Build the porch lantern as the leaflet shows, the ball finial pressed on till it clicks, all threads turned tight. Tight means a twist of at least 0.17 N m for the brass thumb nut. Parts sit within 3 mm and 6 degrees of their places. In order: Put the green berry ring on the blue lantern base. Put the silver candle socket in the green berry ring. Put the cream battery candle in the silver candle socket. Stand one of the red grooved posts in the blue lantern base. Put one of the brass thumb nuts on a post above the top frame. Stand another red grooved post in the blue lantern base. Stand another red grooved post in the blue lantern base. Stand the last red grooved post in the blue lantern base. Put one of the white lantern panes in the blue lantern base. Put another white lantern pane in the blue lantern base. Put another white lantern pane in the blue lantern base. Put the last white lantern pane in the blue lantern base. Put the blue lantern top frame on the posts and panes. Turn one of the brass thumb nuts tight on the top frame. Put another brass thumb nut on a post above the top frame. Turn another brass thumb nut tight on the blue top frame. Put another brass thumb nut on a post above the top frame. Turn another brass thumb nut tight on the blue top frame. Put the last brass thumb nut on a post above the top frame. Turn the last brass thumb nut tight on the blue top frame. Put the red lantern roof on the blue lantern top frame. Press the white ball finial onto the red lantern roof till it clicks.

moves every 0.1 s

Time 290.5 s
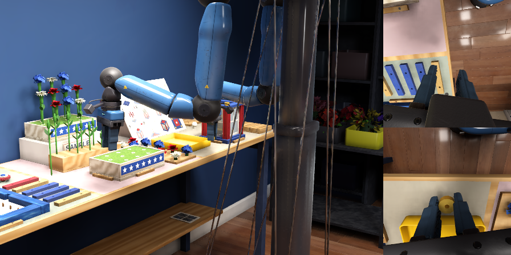C512 R525625812499600501465500406023e577566751 L435602670494600501561504421033e514565660

R497456526500461499500
R497453527500458500500
R497454528500457500500
R498461533501458500500
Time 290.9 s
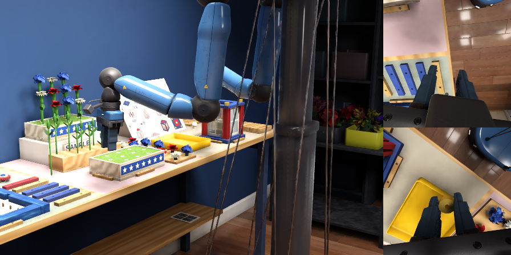C512 R523605824499600500527500404023e570565761 L434603670494600501561504421033e514565660

R497469540502458500500
R496479547501457500500
R495487551500458499500
R495490553500458499500
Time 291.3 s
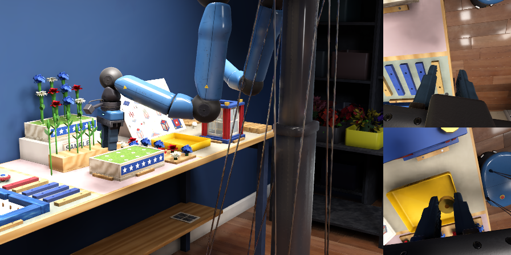C512 R521595844499600500579501439023e561559778 L434602670494600501561504421033e514565660

R495491552500459499500
R496491547501463500500
R497492541501467500500
R498493532501473500500
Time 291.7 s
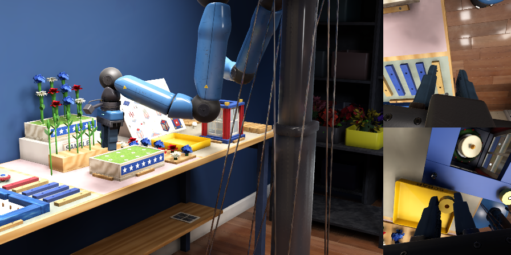C512 R519591865500600500600500491023e555550795 L434602670494600501561504421033e514565660

R498494525501479500500
R498496517501486501500
R499497511500491500500
R500499505500496500500
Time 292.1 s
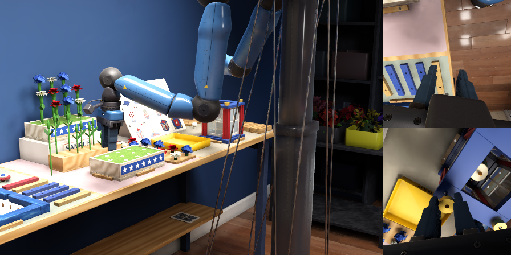C512 R519590873500600500599500515023e553545802 L434602670494600501561504421033e514565660

hold
R500500499
hold
hold
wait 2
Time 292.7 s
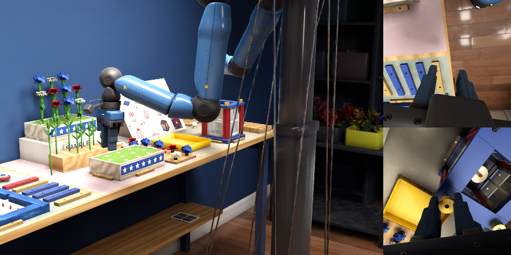C512 R518590874500600500599500516023e553544802 L434602670494600501561504421033e514565660

R499500500
hold
hold
hold
R500504500
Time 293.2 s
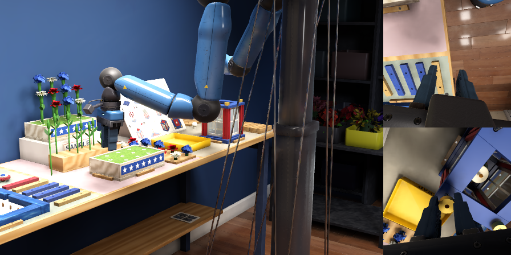C512 R518590874500600500599500516023e553544803 L434602670494600501561504421033e514565660

R500508500
R500508500
R500506500
R500503500
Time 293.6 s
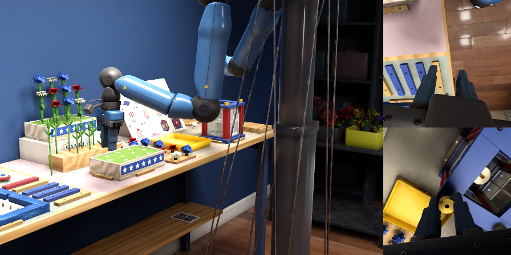C512 R518593874500600500599500516023e553544802 L434602670494600501561504421033e514565660

hold
hold
hold
R500501500
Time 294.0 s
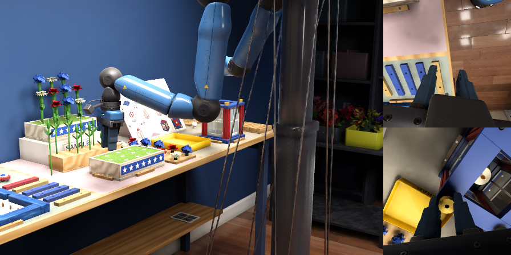C512 R518593874500600500599500516023e553545802 L434602670494600501561504421033e514565660

R500503500
R500504500
R500504500500504500500
R500502500500524500500
